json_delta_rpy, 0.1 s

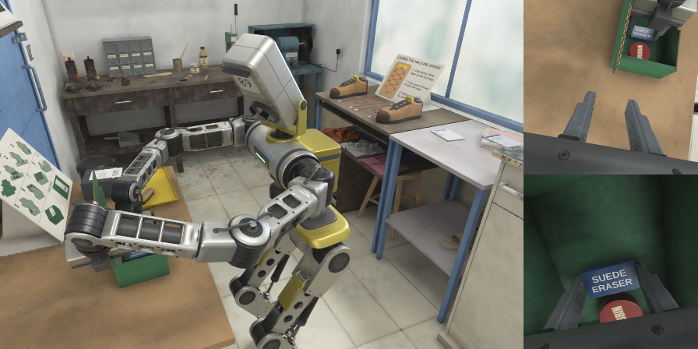R 511 2 852, 0 0 -100, -100 -2 0, 59. L 575 216 1011, 0 -53 -85, -100 0 0, 36. Base. Camera 488 925 1563, -33 -81 -48, -92 39 -1

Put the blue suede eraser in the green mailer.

{"right": {"position": {"x": -0.1, "y": 0.2, "z": -0.4}, "grip": 0.46}}
